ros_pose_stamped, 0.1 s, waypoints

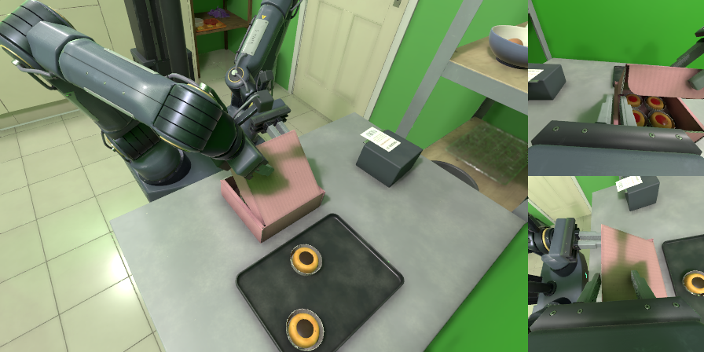R 433 -53 142, -12 65 -75, 98 -2 -17, 55. L 396 69 96, 96 -3 -28, -3 -100 -1, 13. Base. Camera 750 -317 524, -51 46 -72, 61 79 7
right_pose: {position: {x: 0.4335, y: -0.0531, z: 0.1415}, orientation: {x: -0.688, y: -0.634, z: -0.188, w: 0.300}}
right_gripper: {position: 0.0550}
left_pose: {position: {x: 0.3959, y: 0.0692, z: 0.0960}, orientation: {x: 0.800, y: -0.017, z: 0.600, w: 0.004}}
left_gripper: {position: 0.0131}
base: {forward: 0.0000, left: 0.0000, turn_left: 0.000}

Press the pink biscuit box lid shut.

right_pose: {position: {x: 0.4284, y: -0.0529, z: 0.1323}, orientation: {x: -0.686, y: -0.638, z: -0.197, w: 0.289}}
right_gripper: {position: 0.0541}
left_pose: {position: {x: 0.3953, y: 0.1254, z: 0.1108}, orientation: {x: 0.803, y: -0.014, z: 0.595, w: 0.003}}
left_gripper: {position: 0.0351}
base: {forward: 0.0003, left: -0.0009, turn_left: -0.001}
